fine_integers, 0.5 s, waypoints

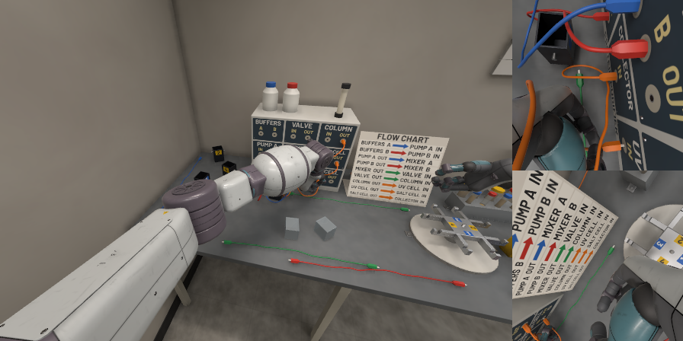R 668 -616 1044, 39 88 -27, 21 -37 -91, 7, tips 24 39 133, 26 78 136, 8 55 93. L 862 -337 860, 29 -73 -62, -5 -66 75, 0, tips 25 -50 134, 28 -66 136, 9 -56 78. Base. Camera 221 -5 1414, 82 -6 -58, -7 -100 0
66805,-61617,104402,-18754,636,-5259,685,2415,3897,13346,2614,7791,13553,846,5452,9284,86162,-33714,86042,22622,968,3638,0,2462,-5043,13431,2755,-6640,13585,890,-5590,7814,0,0,0

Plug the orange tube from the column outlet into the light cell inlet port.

66867,-61655,104336,-18758,652,-5230,675,2394,3835,13337,2584,7819,13571,831,5387,9331,86359,-33920,85827,22632,964,3644,0,2863,-7549,11629,3256,-4335,11883,891,-5584,7773,6,-4,0
